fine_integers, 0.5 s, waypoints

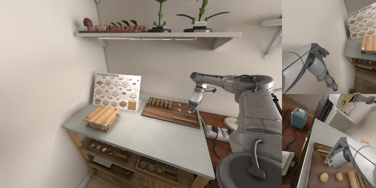R 479 -652 65, 0 0 -100, -35 94 0, 0, tips 18 45 133, 18 57 135, 7 48 68, -11 46 60. L 604 300 379, 0 0 -100, -100 0 0, 104, tips 9 10 133, 25 -112 135, 6 -113 135, -11 -113 131. Base. Head -27 30. Camera 136 -42 558, 77 -39 -51, -45 -89 0
47915,-65220,6525,-5643,30892,45,0,1769,4504,13349,1815,5747,13511,685,4850,6783,-1084,4623,6023,60389,30033,37932,-22208,22216,59,10370,877,991,13309,2490,-11246,13485,648,-11256,13531,-1139,-11326,13128,0,0,0,-4666,5279

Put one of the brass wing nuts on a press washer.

52781,-48698,10465,184,32095,-766,0,2169,8305,11149,2610,1836,11002,680,4823,6763,-1081,4543,6090,60398,30076,37911,-22212,22219,55,10370,877,991,13309,2492,-11246,13485,647,-11255,13531,-1139,-11326,13128,-2,-2,-3,-4666,5279
